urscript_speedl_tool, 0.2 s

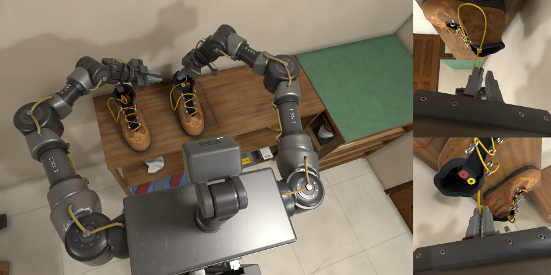R -13 940 728, -53 85 2, -5 -1 -100, 4. L -105 917 695, 73 58 37, -31 -20 93, 14. Base. Camera 1196, 9 90 43, 99 -10 0

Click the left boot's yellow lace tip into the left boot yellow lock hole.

speedl(in_tool([0.068, -0.030, 0.034, 0.17, 0.53, 0.33]), a=5) # right
rq_move(255) # right
speedl(in_tool([-0.013, 0.010, 0.023, 0.06, 0.37, 0.05]), a=5) # left
rq_move(222) # left
set_base([0.000, 0.000, 0.00])
